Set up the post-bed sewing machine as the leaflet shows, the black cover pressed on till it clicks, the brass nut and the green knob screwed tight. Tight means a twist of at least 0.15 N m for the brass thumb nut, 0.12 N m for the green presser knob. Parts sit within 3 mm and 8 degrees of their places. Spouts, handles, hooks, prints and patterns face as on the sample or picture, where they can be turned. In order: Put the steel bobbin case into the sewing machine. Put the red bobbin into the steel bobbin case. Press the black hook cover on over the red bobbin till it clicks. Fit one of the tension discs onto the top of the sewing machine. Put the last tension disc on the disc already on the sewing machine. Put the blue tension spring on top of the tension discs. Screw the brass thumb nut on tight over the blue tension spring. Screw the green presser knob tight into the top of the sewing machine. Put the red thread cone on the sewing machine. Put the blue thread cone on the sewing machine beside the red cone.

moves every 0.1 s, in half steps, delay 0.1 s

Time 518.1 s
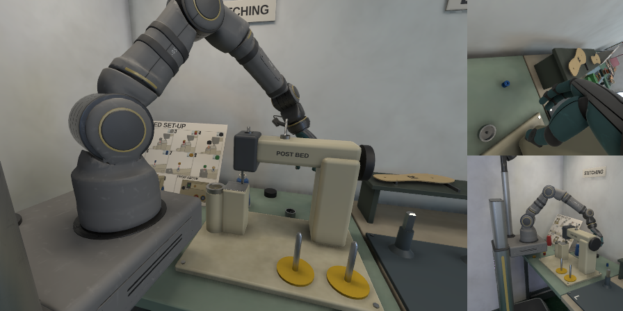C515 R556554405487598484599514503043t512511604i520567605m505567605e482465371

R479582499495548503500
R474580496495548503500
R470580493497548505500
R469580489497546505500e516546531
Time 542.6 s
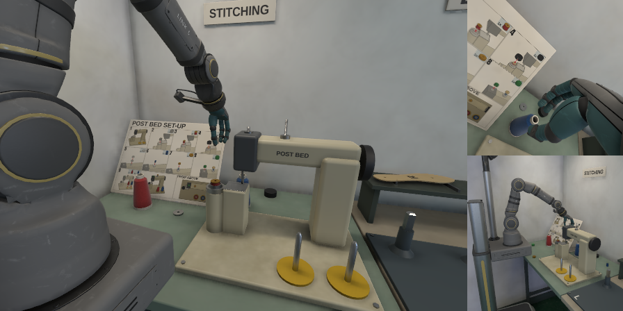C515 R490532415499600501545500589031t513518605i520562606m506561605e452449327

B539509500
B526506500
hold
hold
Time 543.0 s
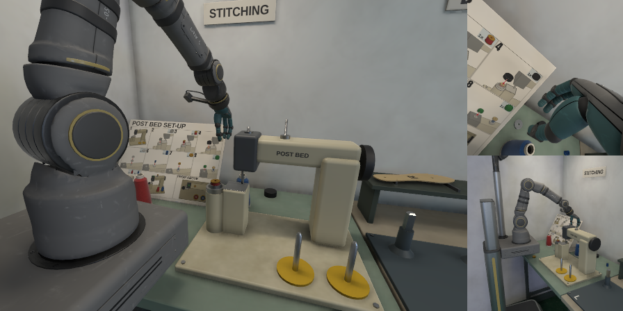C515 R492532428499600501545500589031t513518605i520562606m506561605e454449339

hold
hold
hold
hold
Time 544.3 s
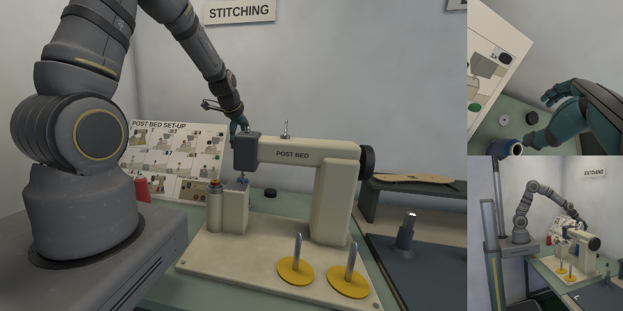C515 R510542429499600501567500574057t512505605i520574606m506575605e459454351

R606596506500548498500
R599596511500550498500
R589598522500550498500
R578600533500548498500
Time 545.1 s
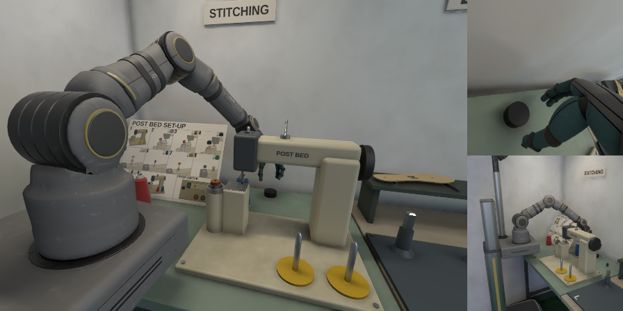C515 R536575439499600499596501529058t512504605i520575606m506575605e466486381

R510552518
hold
hold
hold
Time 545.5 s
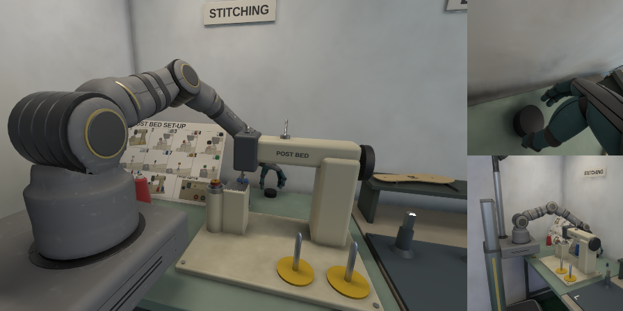C515 R537581441500600500597500524058t512504605i520575606m506575605e466494383

hold
R500506498
R498514499
R498520499
R500520500
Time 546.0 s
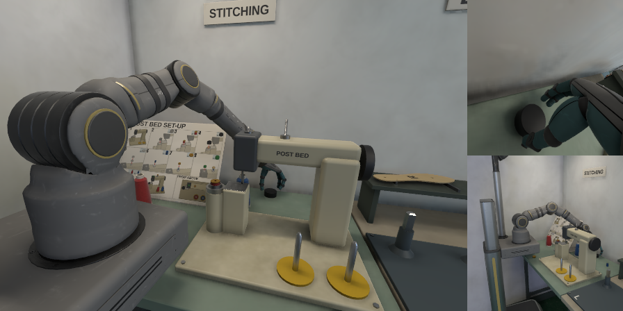C515 R537583441500600500597500524058t512504605i520575606m506575605e466495384

R500520500
R502518500
R500514500
hold
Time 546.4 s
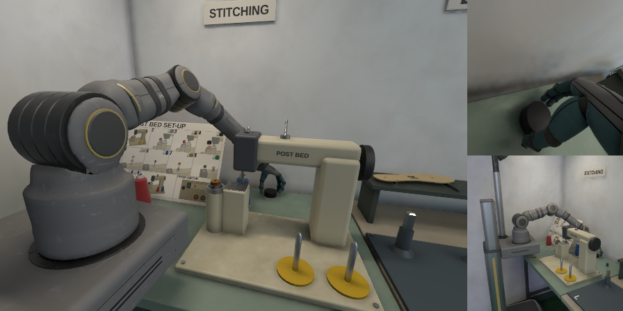C515 R537586441500600500597500524058t512504605i520575606m506575605e467497384

hold
Rt500501500i500499500m500497500
Rt500503500i500497500m500495500
hold
Rt500504500i500496500m500495500
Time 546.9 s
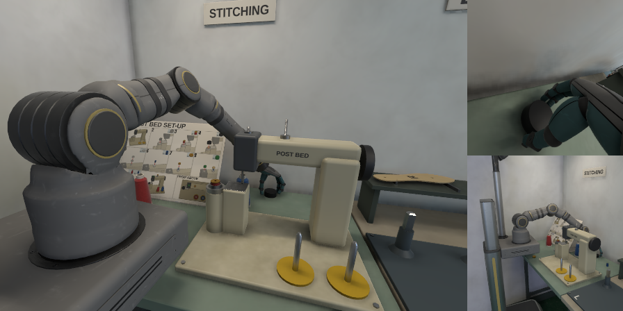C515 R537587441500600500597500524053t512506605i520572606m506571605e467497384

Rt500503500i500497500m500495500
Rt500503500i500496500m500495500
Rt500503500i500496500m500495500
Rt500503500i500496500m500495500
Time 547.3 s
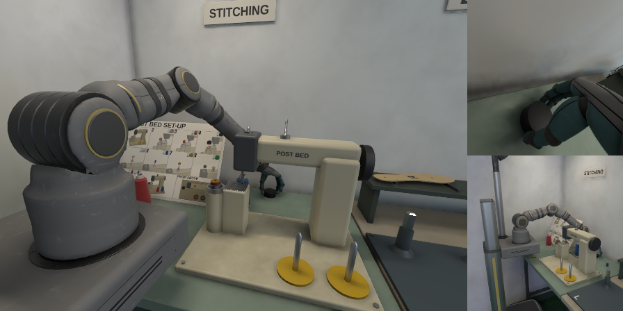C515 R537587441500600500597500524046t513509605i520568606m506566605e467497384

Rt500499500i500495500m499500500
Ri500495500m500501500
Ri500494500
Rt500503500i500499500m500498500
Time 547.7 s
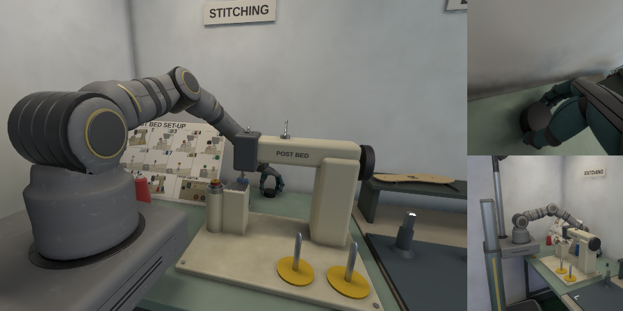C515 R537587441500600500597500524045t512507605i520564606m505566606e467497384

Rt501509499i500498499m500495499
Rt501515499i499496499m500493499
Rt501515498i499494498m500493498
Rt501515498i499491499m500492498
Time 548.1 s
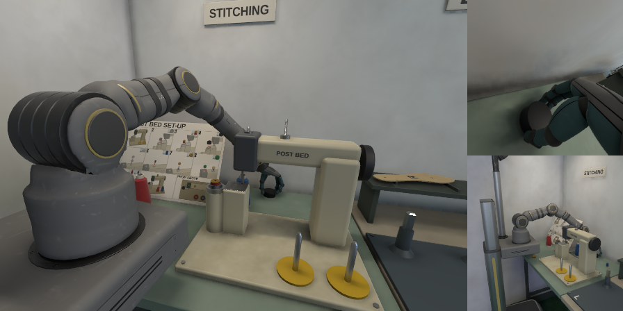C515 R537587441500600500597500524042t513510605i520564605m505564605e467497384

hold
hold
R502486500t500512499i499492499
R500474500t500510499i500494499m500494499
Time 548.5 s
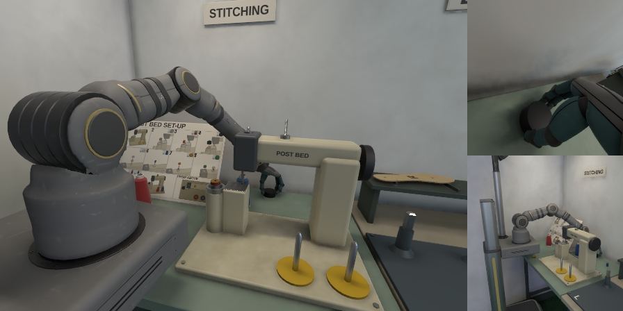C515 R537587441500600500597500524041t513510604i520563606m505563605e466497384

R500456498
R497446497500498500500m500495499
R495422495500492498500
R492400492498488500500
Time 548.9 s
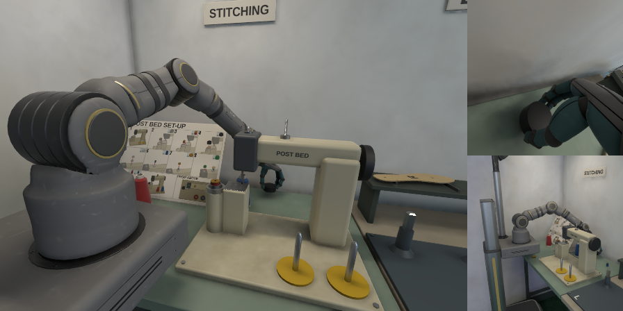C515 R537578441500600500597500525041t512509604i521563606m506563605e465491383

R488382491498486500500
R487372487500486500500
R484370485500486500500t501512499i499494499
R484368485500486500500t501511499
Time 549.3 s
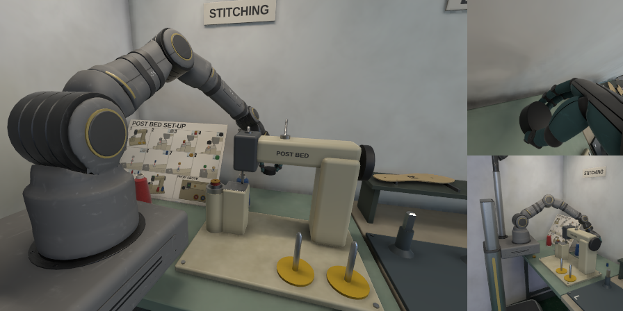C515 R535558439500600500594499534041t512509604i521563606m506563605e463476376

R484368485498488500500t502513499m500494499
R487368487500490500500t502514499i499493499
R487368489500492500500t501511499i499494499m500495499
R489368488500492500500
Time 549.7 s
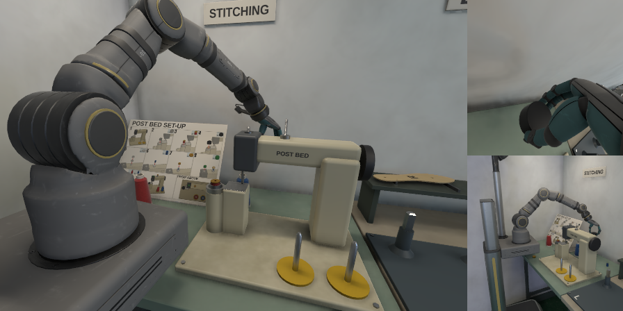C515 R532536436501600500592499539041t513509605i520563606m506563606e461464366

R489370490
R489376490499494502500
R490402492500494502500
R492430494
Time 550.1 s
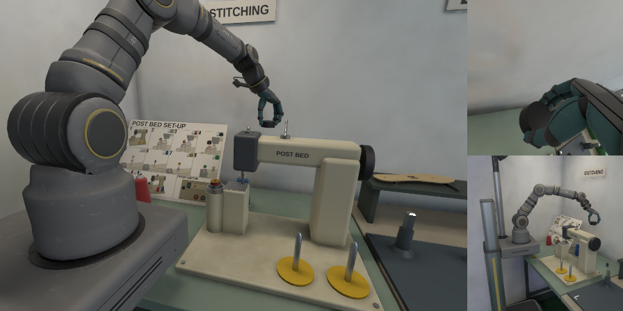C515 R530515435500600500590500543041t513509604i520563606m506563606e460459359

R495464495
hold
R500496500
hold
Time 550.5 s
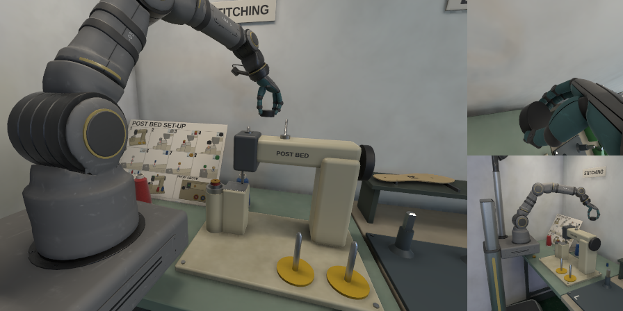C515 R529511434500600500590500544041t513509604i520563606m506563606e459458358

R502500500
hold
B496500500
B485502500
B469504500
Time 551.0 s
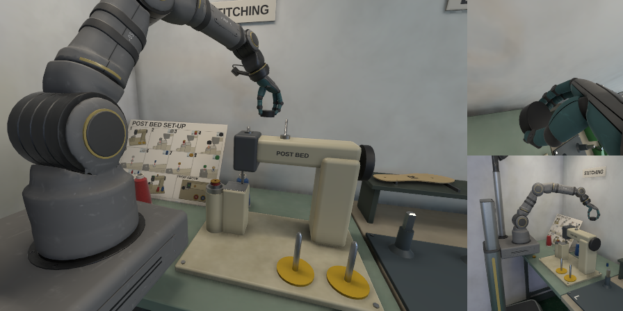C515 R529511433500600500590500544041t513509604i520563606m506563606e459458356

B454506500
B444506500
B440506499
B442506499
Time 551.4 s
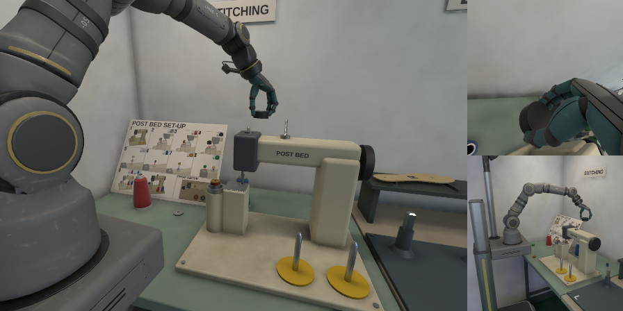C515 R519511414500600500590500544041t513509604i520563606m506563606e450458338

B451506500
B464504500
B481502500
hold
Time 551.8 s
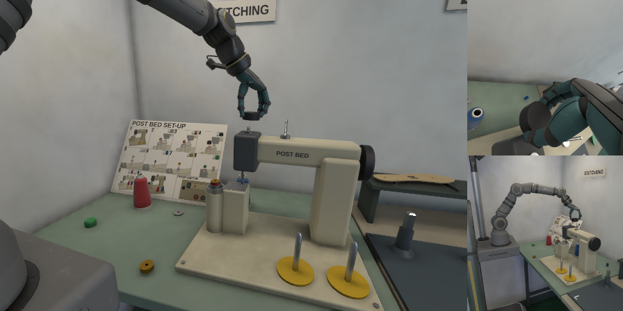C515 R512510399500600501590500544041t513509604i520563606m506563606e443458324

hold
hold
hold
hold
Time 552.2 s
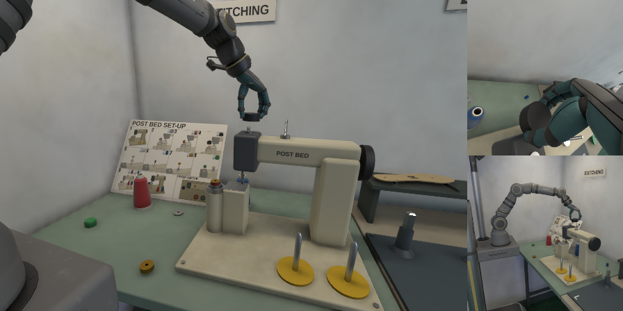C515 R513511400500600500590500544041t513509604i520563606m506563606e443458324

hold
R496488499500498500500
R485478495500494500500
R460478487500484500500
R435492478500476500500
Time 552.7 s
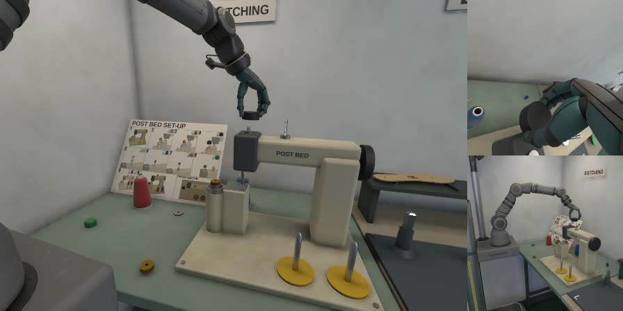C515 R511509400500600500589500545041t513509604i520563606m506563606e442456322

R411514470500470500500
R399540463500468500500
R403568457500470498500
R421588453498472499500t500513499m500494498
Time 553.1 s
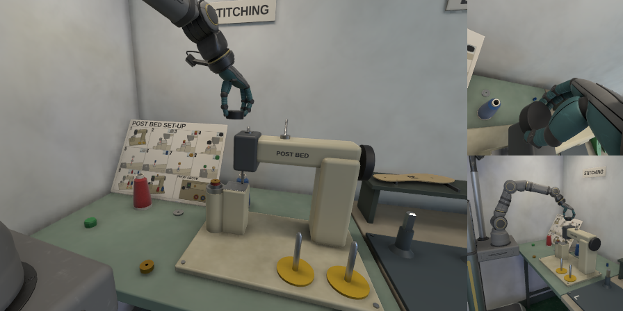C515 R497512394500600501580499559041t513509604i520563606m506563606e436450309

R449604449498468499500t500514499i499493499m500493498
R474612444498464500500t500511499i499494499m500495498
R496616448500462502500
R506614455500466500500t501512499
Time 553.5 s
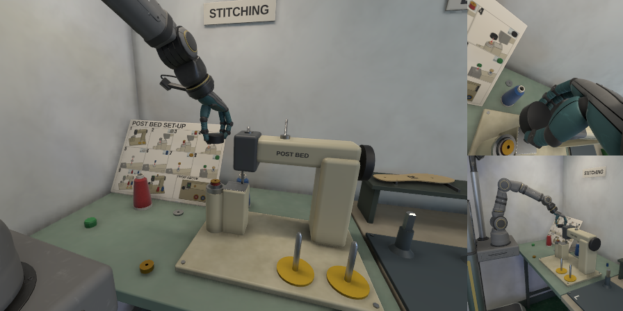C515 R488529386501600500568499574041t513509605i520563606m506563605e436449304

R511600469500476500500
R508580482500486498500
R506548490
hold
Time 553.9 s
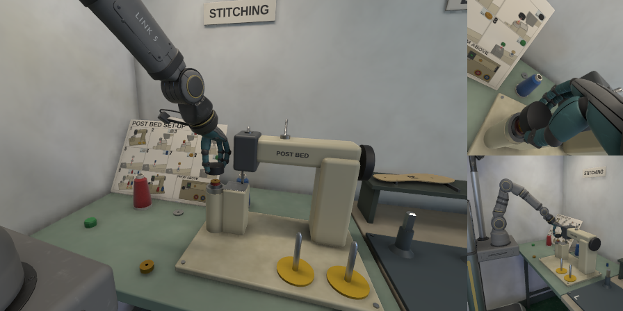C515 R489545381502600500557499582041t513509605i520563605m506563605e440450308

hold
hold
hold
R500506502
R501514504
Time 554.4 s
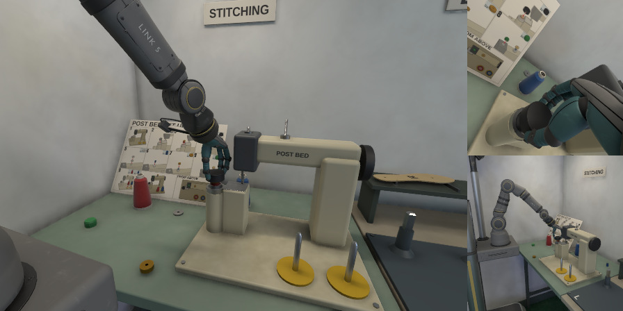C515 R489547380502600500557499582041t513509605i520563605m506563605e441450308

R501518504
R501518504
R500516502
R500514500
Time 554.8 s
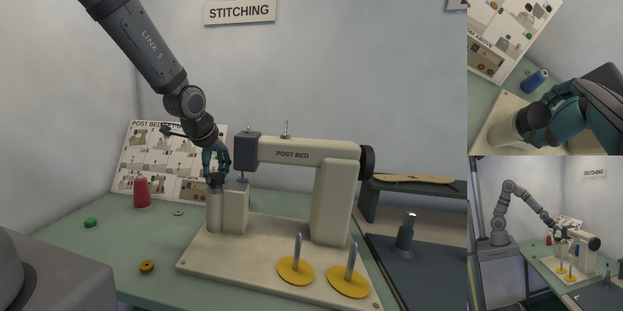C515 R489550381502600500557499582041t513509605i520563605m506563605e442451310

hold
R500504500
hold
hold
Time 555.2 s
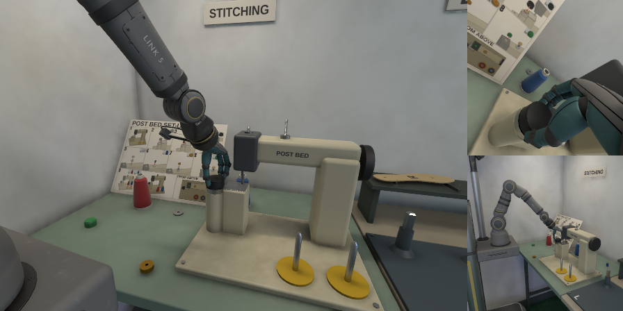C515 R489551381502600500557499582041t513509605i520563605m506563605e443452311

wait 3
R500506500t502518498i499491499m499491498
R500510500t503527494i499487497m499487496
R500516500t503528494i499486497
R500518500t503530493i498484496m500485495
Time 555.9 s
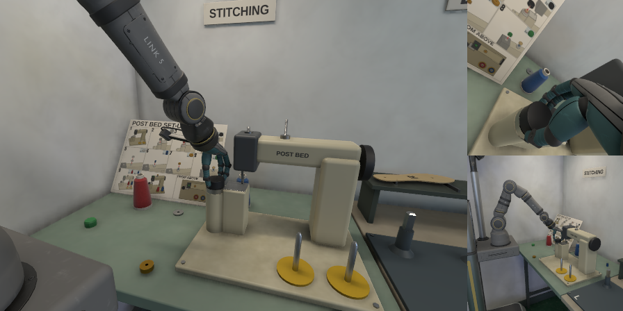C515 R489552381502600501557499582040t513510605i520563606m505563605e443452311

R500524500t503533491i498483495m500484494
R500526500t504536489i498481495m500483494
R500526500499498502500t503538488i498481495m499482494
hold
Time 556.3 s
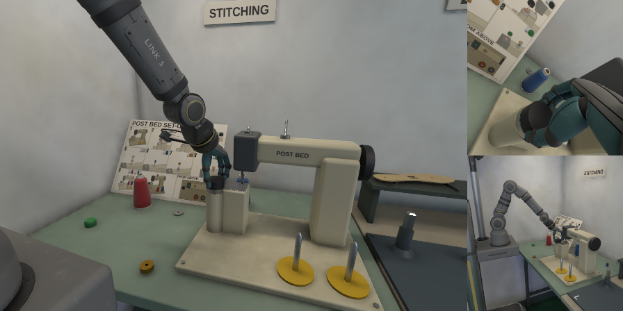C515 R490552381502600501557498582039t513510604i520562605m506562604e444452312

hold
R498522500498500500500
hold
hold
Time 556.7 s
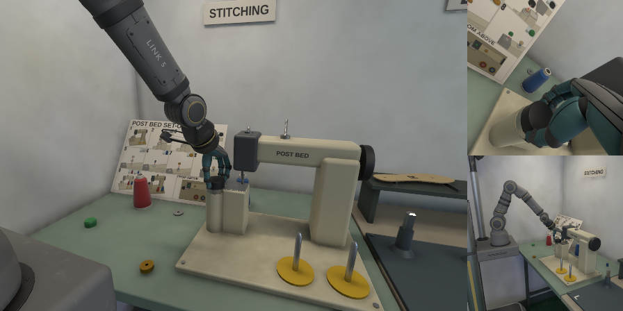C515 R490553381502600501556498583039t512510604i520562605m504562604e444452312

hold
hold
R500514500
R500504500
R500498500
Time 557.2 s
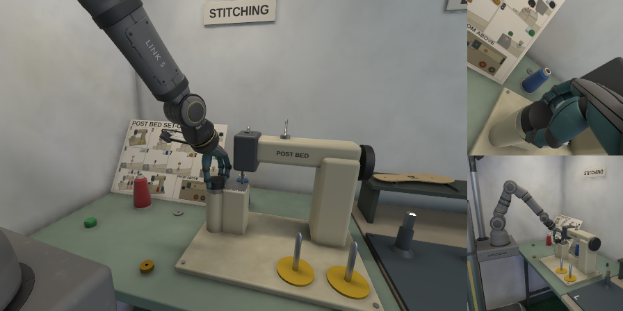C515 R490553381502600501556498583039t512510604i520562605m504562604e444452311

R500494500
R500494500
R500494500t504535490i498482495m500484494
Rt503529493i498485496m501486495
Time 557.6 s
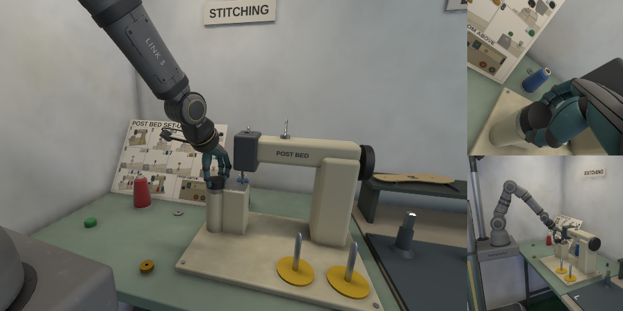C515 R490552381501600500556499583040t512510604i520563605m505562605e444452311

Rt503532492i498483496m500484495
Rt504536490i498481495m500483494
Rt504538488m500482493
Rt502520497i499490498m500490497
Rt500499500i500499500m501500500
Rt500499500i500501500m500501500
Rt500499500i500502500m500502500
Rt500499500i500502500m500502500
Rt500498500i500502500m500502500
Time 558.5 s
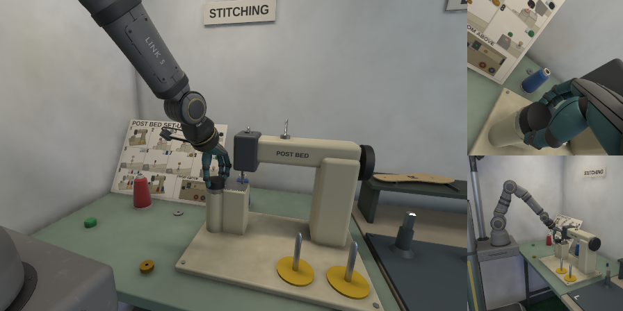C515 R490552381502600500556499583045t512508604i520565606m505565606e443452311

Rt500494500i500508500m500508500
Rt501496500
Rt501499500
hold
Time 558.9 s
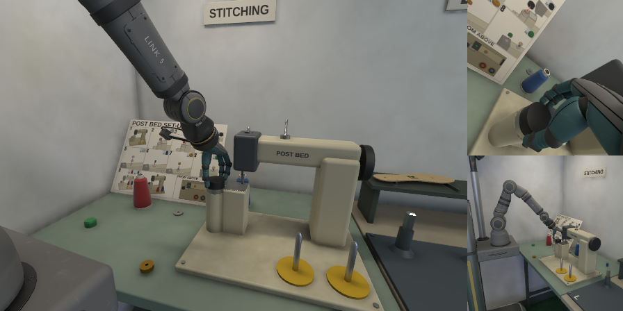C515 R489551381502600500556499583056t512503604i520572606m505572606e443452311

Rt500502500
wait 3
R500490500
R497480503500498500500
R482480510500494502500
R468492520501490504500
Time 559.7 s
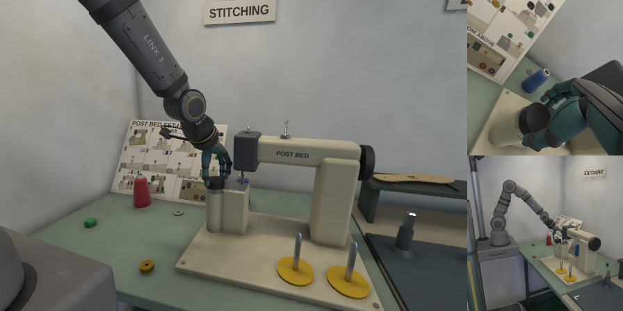C515 R489550381502600500556499583055t513505604i520573606m505573606e442451309

R457522529503488505500
R460548532503488505500
R473562525503490503500
R485558516501494504500
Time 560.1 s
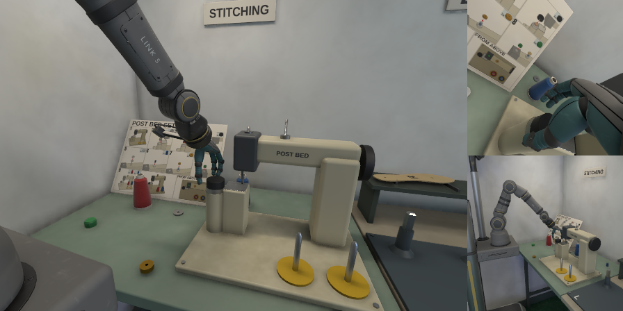C515 R482553386499600502550499586055t513505604i520573606m505573606e446453313

R496538507500496502500
R499520502
hold
hold
